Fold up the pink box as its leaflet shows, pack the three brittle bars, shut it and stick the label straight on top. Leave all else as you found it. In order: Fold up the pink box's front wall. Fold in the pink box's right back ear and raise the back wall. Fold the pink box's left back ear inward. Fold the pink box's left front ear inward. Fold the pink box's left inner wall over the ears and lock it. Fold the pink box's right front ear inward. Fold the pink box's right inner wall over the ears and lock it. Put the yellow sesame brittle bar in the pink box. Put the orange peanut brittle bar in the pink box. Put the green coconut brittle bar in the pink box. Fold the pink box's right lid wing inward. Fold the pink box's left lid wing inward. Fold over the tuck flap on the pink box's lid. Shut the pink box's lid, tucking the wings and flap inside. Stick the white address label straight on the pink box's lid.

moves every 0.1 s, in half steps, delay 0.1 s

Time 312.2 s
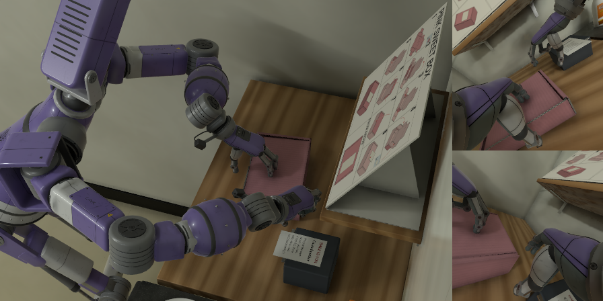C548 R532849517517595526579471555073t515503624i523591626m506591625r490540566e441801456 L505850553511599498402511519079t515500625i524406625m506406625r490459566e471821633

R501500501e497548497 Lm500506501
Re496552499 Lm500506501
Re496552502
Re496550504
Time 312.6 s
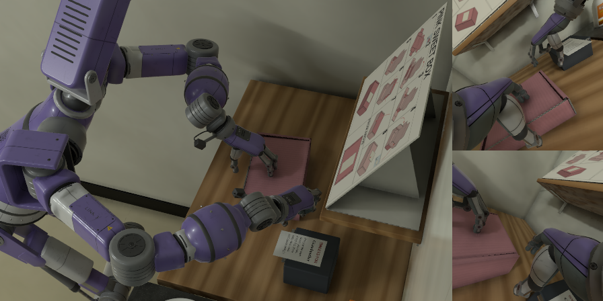C548 R532849518517595526579471555073t515503624i523591626m506591625r490540566e441808456 L505850553511599498402511519079t515500625i524406625m506406626r490459566e471821633

Re500548508
Re500550511
Re499554516 Lm500507500
Re499556518
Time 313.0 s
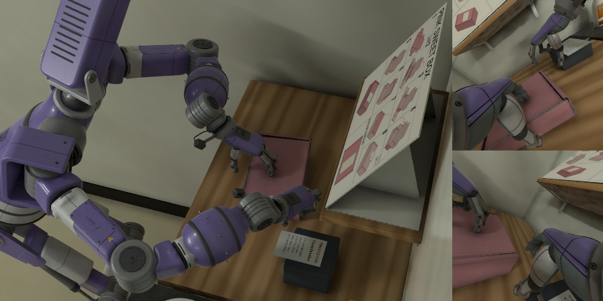C548 R532849517517595526579471555073t515503624i523591626m506591625r490540566e441818457 L505850553511599498402511519079t515500625i524406625m506406626r490459566e471821633

Re501554523
Re502552527
Re503552532
Re504550537
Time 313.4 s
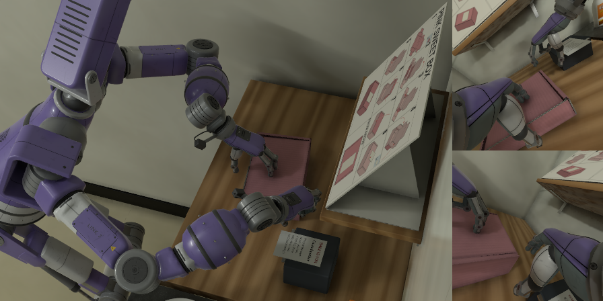C548 R532849517517595526579471554073t515503624i523591626m506591625r490540566e441830462 L505850553511599498402511519079t515500625i524406625m506406625r490459566e471821633

R499496499499502499500t500502500m500497501e503546535 L499504501t500499499i500504500
R492470488500506494500t500508500i500494500m500491501e495524512 L502474504500506506500t500493499i500510500m500510500
R482444478501512490500t500511500i500491499m500488500 L507442510502514504500t500489500i500513500m500512500
R474446478499520483500t500511500i500491500m500488500 L516440515503526503500t500487500i500513500m500512500
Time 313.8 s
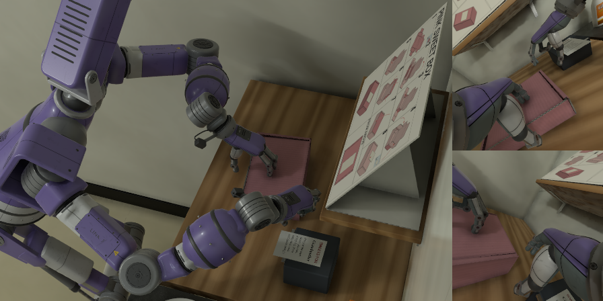C548 R532845516520594526579469552064t515507625i523588626m506585626r490540566e440838466 L505846553509600498403509521067t515496624i524413625m506414625r490459566e471818634

R465468484501526479500t500510500i500490500m500493500 L522462520503534503500t500488500i500505500m500505500
R466484490499528477500t500508500i500490500m500495500 L525484523500538503500t500496500i500505500m500505500
R464488491500530476500t500502500i500495500m500496500 L526492524501540501500t500497500m500503500
R464492491500530476500t500503500i500496500 L526496524501540501500t500501500i500501500m500501500
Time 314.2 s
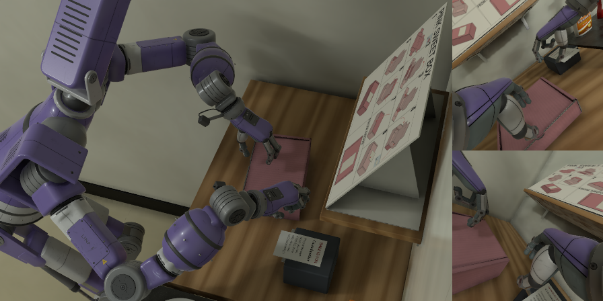C548 R525838512538590520582457537041t515519625i523575626m506575625r490540566e430843460 L510839558507600498411507545047t515484624i524423625m506422625r490459566e468815642

R466496490500528476500t500503499i500497499m500498499 L526496524501540501500t501490499i500504500m500505499r500500499e486492530
R468500490500528476500t500501500i500498500m500499500 L526496524501538501500t500499500i500501500m500501500r500500501
R468502490500528476500t500501500 L525496523501538501500t500494500i500503500m500504500r500501500
R470506488499528477500 L525498523501540501500t500502500i500499500m500499500r500500501
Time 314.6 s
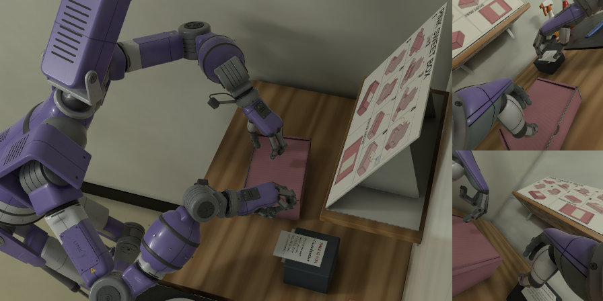C548 R519837510557581511579442519036t515521624i523572625m506572625r490540566e420852461 L515838563505600497427506568039t515480624i524426625m506426625r490460566e466814646

R473508485499528477500 L525498523501540501500m500499500
R474512484500530476500 L526498524501540501500
R474514484499530475500 L525498523501540501500
R474516484498530476500 L525496523503540500500
